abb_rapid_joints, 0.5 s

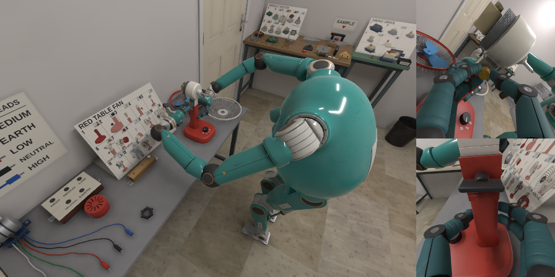R joints 95 43 -101 67 19 46 150, 575 41 111, 0 97 -26, 100 0 -1, 33, tips 0 -25 145, 12 25 146, -12 25 146. L joints 55 33 -6 71 -59 79 -126, 572 94 212, 1 -100 0, -77 -1 64, 9, tips 0 14 146, 12 -14 147, -12 -11 146. Torso joints 433. Base. Camera 88 746 796, 34 -61 -71, -86 -51 2
T_ROB_R: MoveAbsJ [95.1,42.6,-101.4,66.6,18.6,45.7,149.8], vmax, fine, tool0;
T_ROB_R: g_MoveTo 33.2;
T_ROB_R: Set_thumb [0.0,-25.4,145.1];
T_ROB_R: Set_index [11.5,24.5,146.0];
T_ROB_R: Set_middle [-11.5,25.2,146.3];
T_ROB_L: MoveAbsJ [55.4,33.0,-6.4,70.7,-58.7,78.8,-125.7], vmax, fine, tool0;
T_ROB_L: g_MoveTo 9.2;
T_ROB_L: Set_thumb [0.0,13.7,145.6];
T_ROB_L: Set_index [11.5,-13.9,146.9];
T_ROB_L: Set_middle [-11.5,-11.4,145.7];
Set_torso [433.0];
Set_base [0.0,0.0,0.0];

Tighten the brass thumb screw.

T_ROB_R: MoveAbsJ [95.1,42.7,-101.4,66.5,18.6,45.8,149.8], vmax, fine, tool0;
T_ROB_R: g_MoveTo 18.2;
T_ROB_R: Set_thumb [0.0,-3.7,137.3];
T_ROB_R: Set_index [11.5,8.9,141.3];
T_ROB_R: Set_middle [-11.5,8.2,141.3];
T_ROB_L: MoveAbsJ [55.7,35.0,-9.8,70.6,-55.2,76.6,-102.8], vmax, fine, tool0;
T_ROB_L: g_MoveTo 23.7;
T_ROB_L: Set_thumb [0.0,22.6,144.9];
T_ROB_L: Set_index [11.5,-22.0,146.0];
T_ROB_L: Set_middle [-11.5,-19.1,145.7];
Set_base [0.0,0.1,0.0];
